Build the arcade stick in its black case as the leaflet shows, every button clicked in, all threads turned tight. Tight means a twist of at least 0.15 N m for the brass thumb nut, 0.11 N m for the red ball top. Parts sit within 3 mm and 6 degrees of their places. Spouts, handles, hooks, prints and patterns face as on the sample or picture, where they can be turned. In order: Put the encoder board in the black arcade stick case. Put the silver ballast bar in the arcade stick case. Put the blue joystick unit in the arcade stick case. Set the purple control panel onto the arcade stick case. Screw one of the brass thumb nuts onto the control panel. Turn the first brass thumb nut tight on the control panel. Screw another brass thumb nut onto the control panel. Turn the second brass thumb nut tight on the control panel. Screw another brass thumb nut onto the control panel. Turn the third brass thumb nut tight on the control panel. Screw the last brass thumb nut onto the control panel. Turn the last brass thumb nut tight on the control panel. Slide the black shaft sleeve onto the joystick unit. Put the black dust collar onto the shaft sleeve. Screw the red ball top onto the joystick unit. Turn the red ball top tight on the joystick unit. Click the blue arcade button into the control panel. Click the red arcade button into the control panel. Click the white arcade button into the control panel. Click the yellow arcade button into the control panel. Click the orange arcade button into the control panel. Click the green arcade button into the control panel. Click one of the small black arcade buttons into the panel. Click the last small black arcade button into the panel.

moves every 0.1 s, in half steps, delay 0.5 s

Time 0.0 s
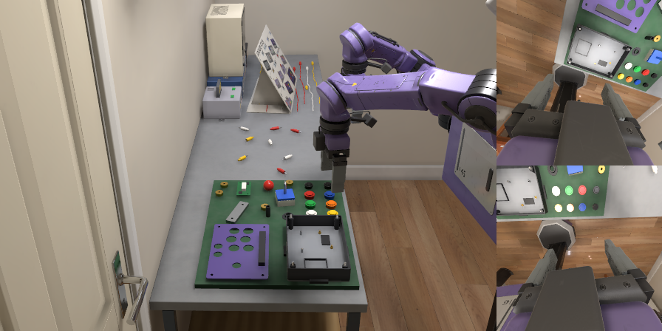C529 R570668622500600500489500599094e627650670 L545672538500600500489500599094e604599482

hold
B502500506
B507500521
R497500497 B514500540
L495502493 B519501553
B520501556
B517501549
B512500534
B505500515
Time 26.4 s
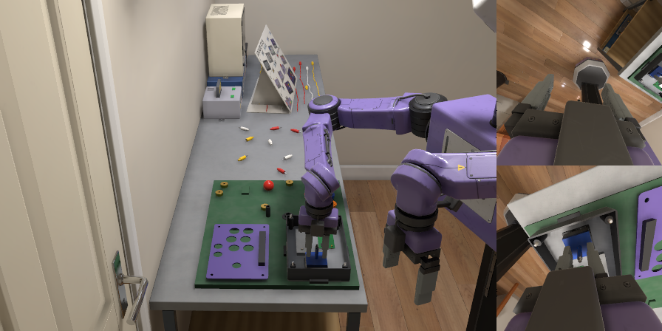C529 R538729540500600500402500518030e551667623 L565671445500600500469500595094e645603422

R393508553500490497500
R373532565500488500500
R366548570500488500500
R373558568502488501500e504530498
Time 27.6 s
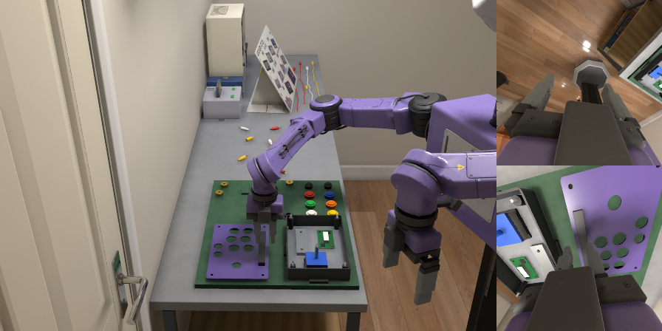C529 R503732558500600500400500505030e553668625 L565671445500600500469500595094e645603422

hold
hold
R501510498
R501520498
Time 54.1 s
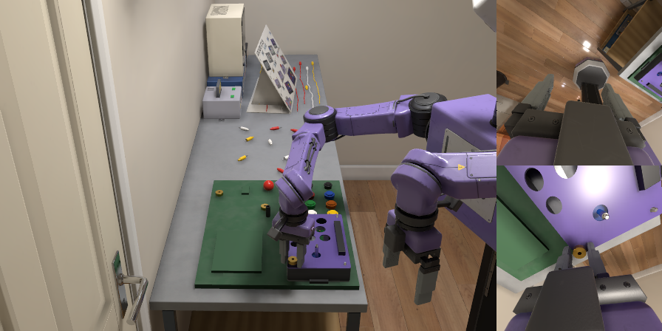C529 R522729532500600500597500474032e547671611 L565671445500600500469500595094e645603422

hold
R500500500500550500468
R500500500500600500500e497488500
R500500500500638500500
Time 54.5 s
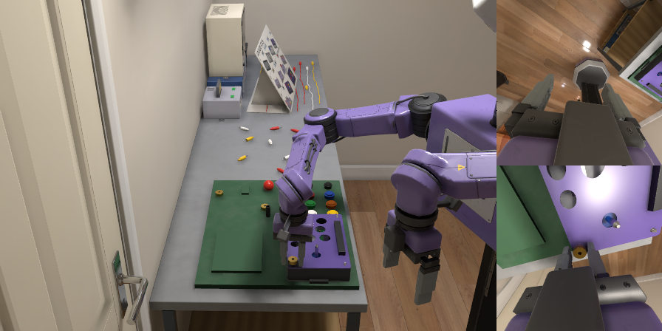C529 R522729532500600500599500485032e547672612 L565671445500600500469500595094e645603422

R500500500500654500500e496478502
R500500500500658500500
R500500500500660500500e496478499
R500500500500660500500
R500500500500662500500e495478496
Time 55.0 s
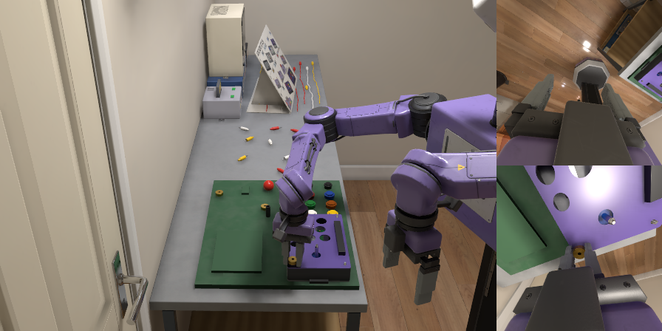C529 R522729532500600500590500456022e547670612 L565671445500600500469500595094e645603422

R500500500500662500500
R500500500500662500500e497476500
R500500500500660500500
R500500500500660500500e497476497
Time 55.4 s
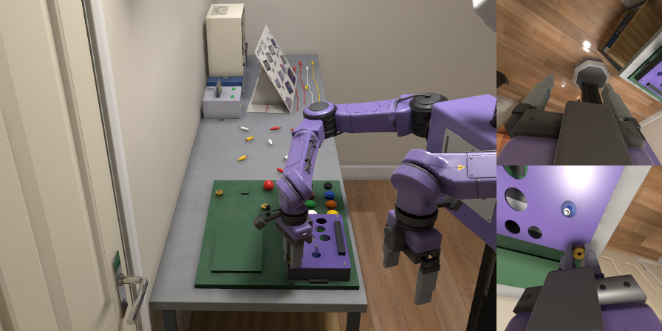C529 R522729532500600500524500403022e546666612 L565671445500600500469500595094e645603422

R500500500500660500500
R500500500500662500500e497474495
R500500500500662500500e498476499
R500500500500662500500
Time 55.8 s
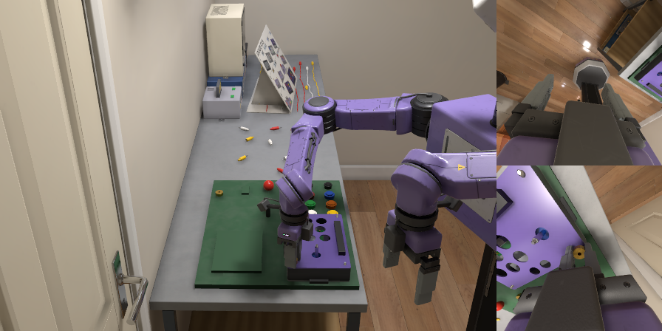C529 R522729532500600500430500428022e546661611 L565671445500600500469500595094e645603422

R500500500500660500500e498476496
R500500500500660500500
R500500500500660500500e500474497
R500500500500662500500
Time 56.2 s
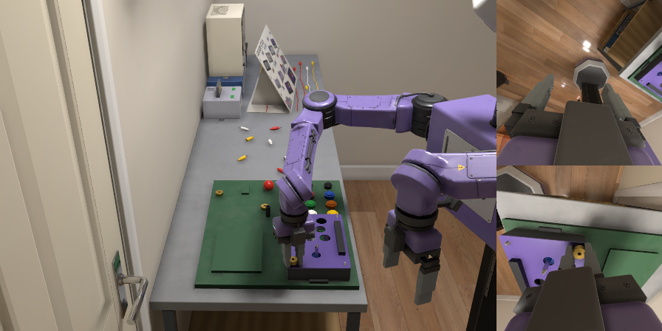C529 R522729532500600500400500498022e545657610 L565671445500600500469500595094e645603422

R500500500500662500500e499472492
R500500500500662500500
R500500500500660500500e501470493
R500500500500652500500
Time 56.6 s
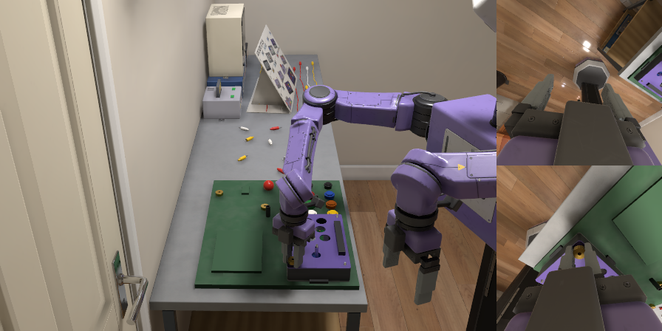C529 R522729532500600500435500576022e545653609 L565671445500600500469500595094e645603422

R500500500500612500500e501478493
hold
hold
hold
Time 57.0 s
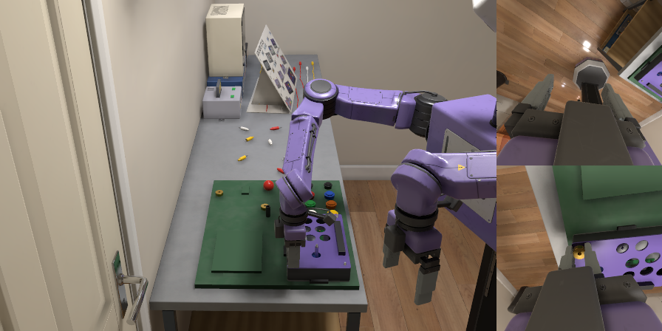C529 R522729532500600500519500598022e545648608 L565671445500600500469500595094e645603422

hold
R500500500500502500500
hold
hold
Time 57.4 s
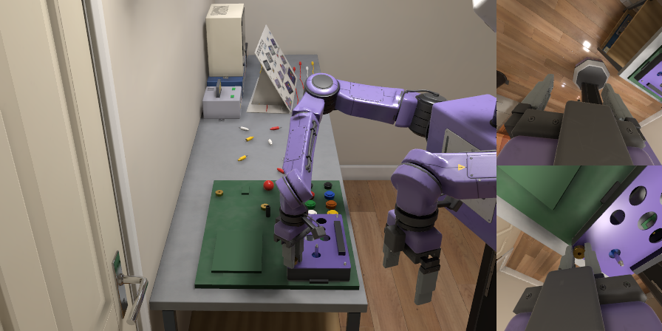C529 R522729532500600500570500571022e545645607 L565671445500600500469500595094e645603422

hold
R500500500500452500510e501512508
R500500500500402500500
R500500500500364500500e499528510
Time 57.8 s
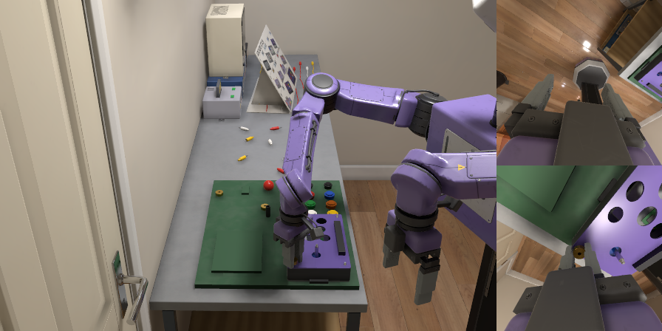C529 R522729532500600500572500570022e545645607 L565671445500600500469500595094e645603422

R500498500500350500500e499532510
R500500500500346500500
R500500500500346500500e501534511
R500500500500344500500
R500500500500344500500e501532508
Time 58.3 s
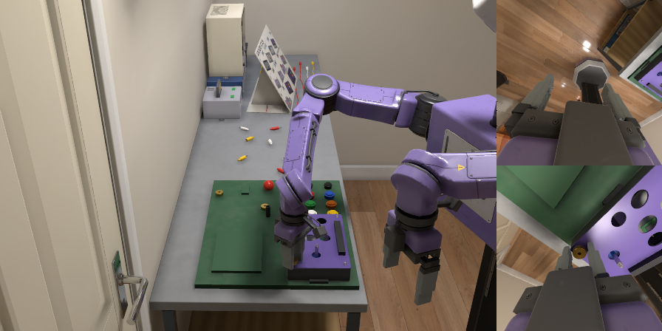C529 R522729532500600500548500588032e545647608 L565671445500600500469500595094e645603422

R500500500500344500500
R500500500500344500500e502530507 Le500500500
R500500500500344500500
R500500500500344500500e503530508
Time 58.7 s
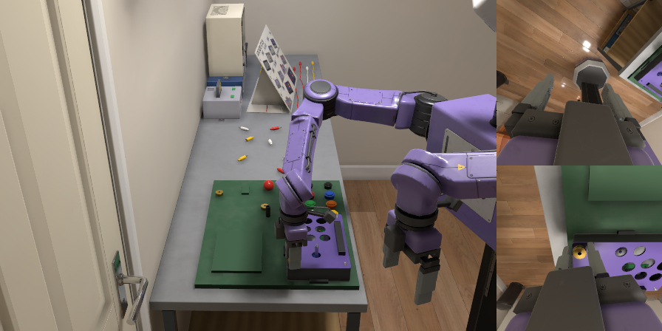C529 R522729532500600500466500594032e545652609 L565671445500600500469500595094e645603422

R500500500500344500500
R500500500500342500500e503526505
R500500500500342500500e503526503
R500500500500344500500
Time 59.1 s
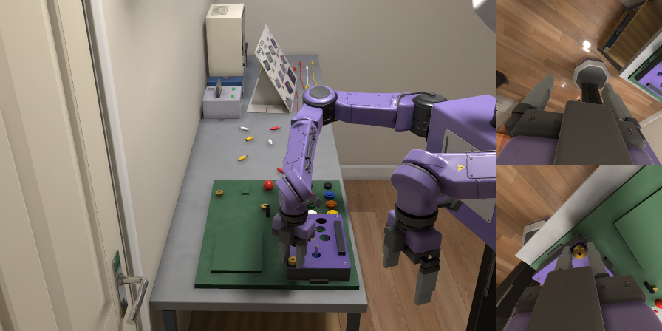C529 R522729531500600500406500534032e545657610 L565671445500600500469500595094e645603422

R500500500499344502500e505528504
R500500500499344502500
R500500500500344500500e504528501
R500500500500344500500
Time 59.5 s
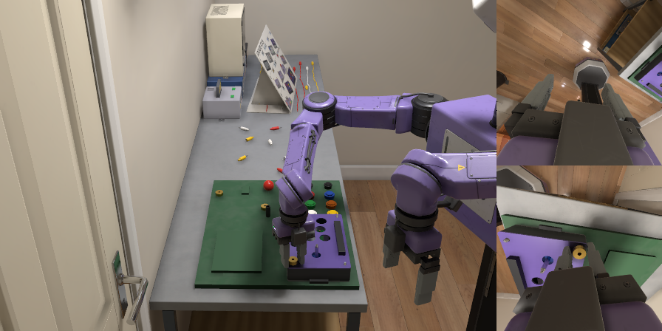C529 R522729532500600500413500450032e545661611 L565671445500600500469500595094e645603422

R500500500500344500500e504528498
R500500500500350500500
R500500500500390500500
hold
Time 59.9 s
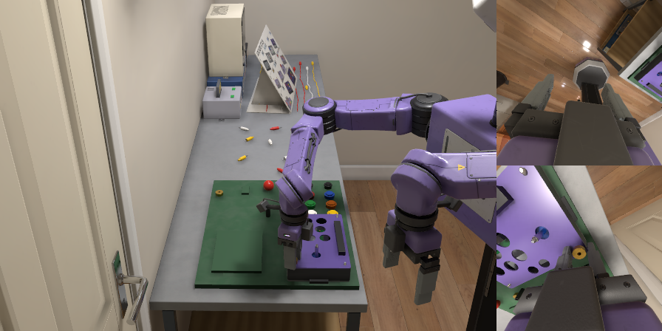C529 R522729532500600500492500400032e546665611 L565671445500600500469500595094e645603422

hold
hold
hold
hold
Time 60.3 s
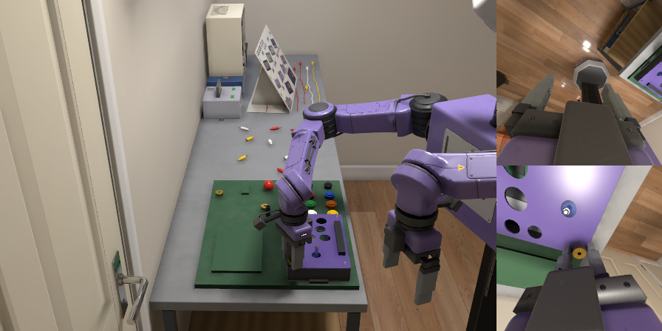C529 R522729532500600500567500426032e547668611 L565671445500600500469500595094e645603422

R500500500500546500468e500496503
R500500500500592500500
R500500500500628500500e497484500
R500500500500642500500
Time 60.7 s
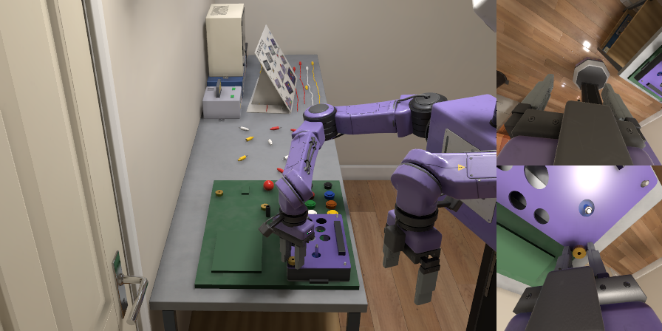C529 R522729532500600500574500433032e547669611 L565671445500600500469500595094e645603422

R500500500500648500500e497482500
R500500500500650500500
R501500498500650500500e497480500
R501500498500650500500
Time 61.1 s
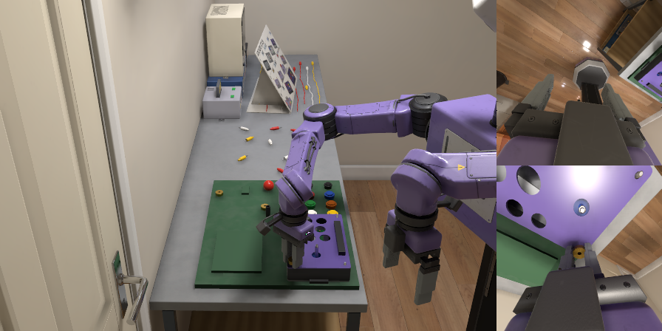C529 R521729532500600500553500415022e546667611 L565671445500600500469500595094e645603422

R501500498500650500500e497478497
R501500498500650500500
R501500498500650500500e497478495
R501500498500650500500
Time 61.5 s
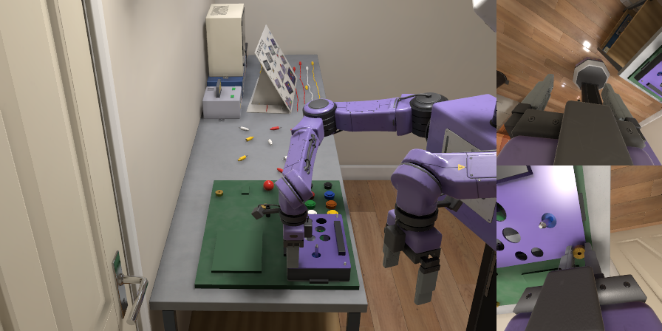C529 R521729532500600500474500403022e546664611 L565671445500600500469500595094e645603422

R501500498500650500500e498480499
R500500497500650500500
R500500497500650500500e498478496
R498500499500650500500
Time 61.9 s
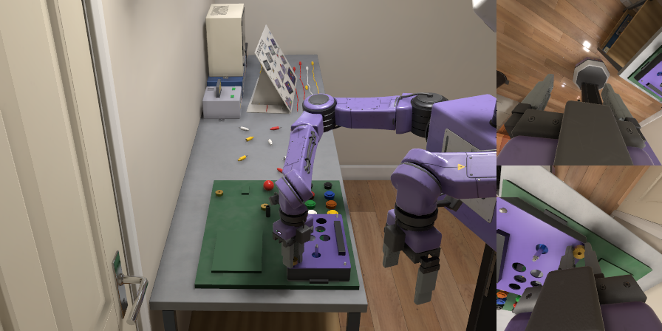C529 R522729532500600500407500463022e545659611 L565671445500600500469500595094e645603422

R498500499500650500500e498478493
R498500499500650500500
R498500499500650500500e500474494
R498500499500648500500
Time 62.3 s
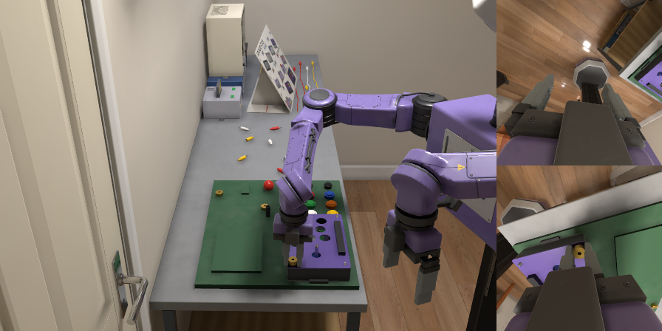C529 R522729532500600500410500544022e545656610 L565671445500600500469500595094e645603422

R498500499500650500500e499472489
R498500499500650500500
R498500499500650500500e501470490
R497500500500642500500
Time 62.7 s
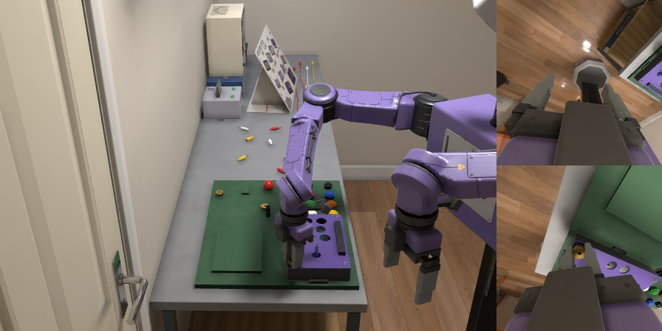C529 R522729532500600500462500593022e545651609 L565671445500600500469500595094e645603422

R499500502500604500500e501482493
hold
hold
R499500502500508500500
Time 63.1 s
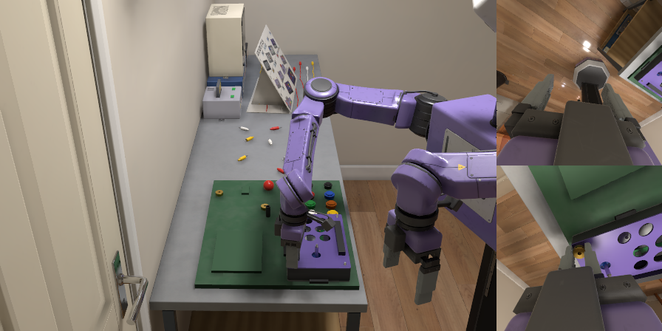C529 R522729532500600500543500590022e545646607 L565671445500600500469500595094e645603422

hold
hold
hold
R499500502500452500510
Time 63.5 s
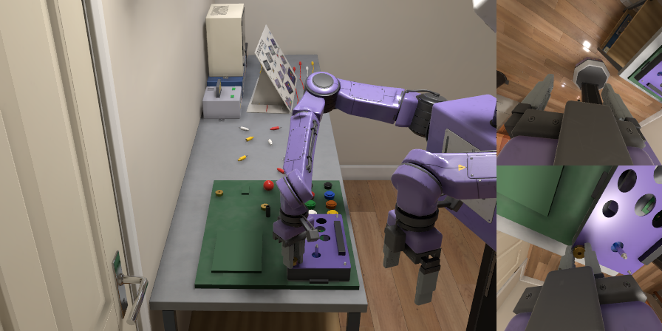C529 R522729531500600500583500555022e545644607 L565671444500600500469500595094e645603422

R499500502500404500500e499518507
R500500500500366500500e498532509
R501500498500354500500
R501500498500348500500e499534510
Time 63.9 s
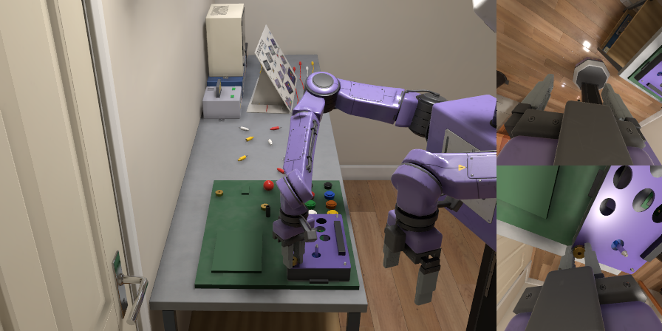C529 R522729531500600500585500553022e545644607 L565671444500600500469500595094e645603422

R500500500502346501500
R500500500500346500500e501532508
R500500500500346500500
R500500500500346500500e499532507
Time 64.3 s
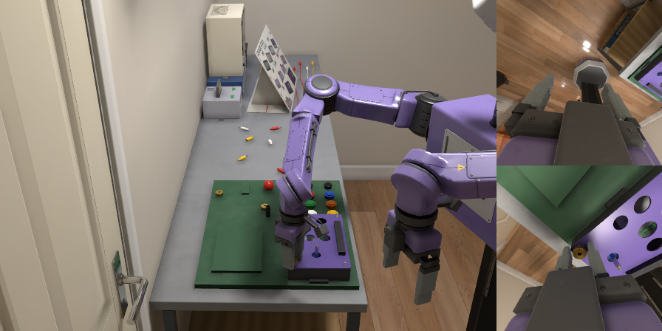C529 R522729532500600499530501596032e545648608 L565671445500600500469500595094e645603422

R500500500500346500500
R500500500502346501500e502532504
R500500500502346501500
R500500500500346500500e503530508
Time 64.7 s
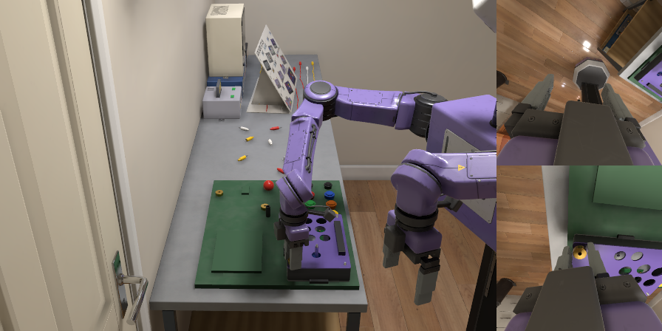C529 R522729532500600500447500585032e545652609 L565671445500600500469500595094e645603422

R500500500500346500500
R500500500500346500500e503526505
R500500500500346500500
R502500501500346500500e505530504
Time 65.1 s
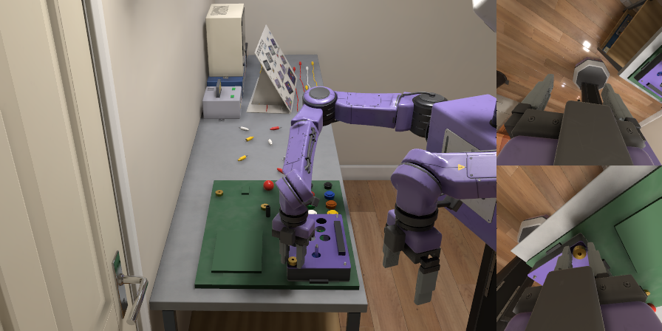C529 R522729531500600500404500526032e545657610 L565671445500600500469500595094e645603422

R500500500500346500500
R500500500500346500500e505526504
R500500500500346500500
R500500500500346500500e504526501
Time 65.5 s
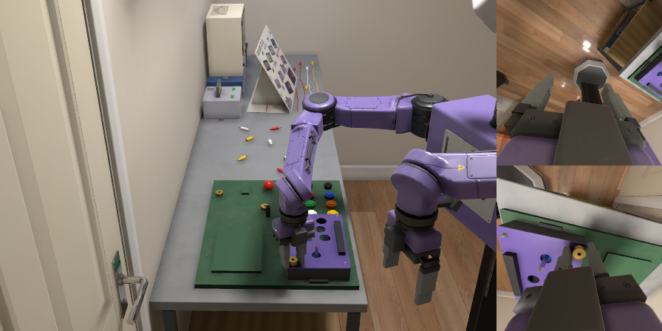C529 R522729532500600500417500444032e545661611 L565671445500600500469500595094e645603422

R500500500499346502500
R500500500499346502500e506528502
R500500500500346500500
R500500500500346500500e506526500
